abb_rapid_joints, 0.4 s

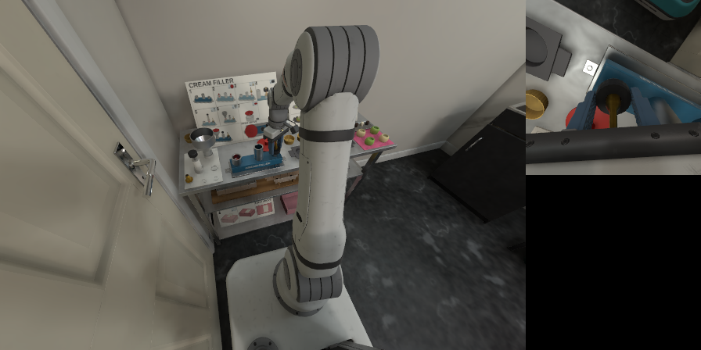R joints 7 21 107 0 52 -41, 548 -61 79, 0 0 -100, -56 83 0, 45. Torso joints 326. Camera -2 132 593, 62 -15 -77, -24 -97 0
MoveAbsJ [7.1,20.6,107.0,0.1,52.5,-41.5], vmax, fine, tool0;
g_MoveTo 45.1;
Set_torso [326.4];

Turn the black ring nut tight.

MoveAbsJ [7.1,20.6,107.0,0.1,52.4,7.9], vmax, fine, tool0;
g_MoveTo 35.2;
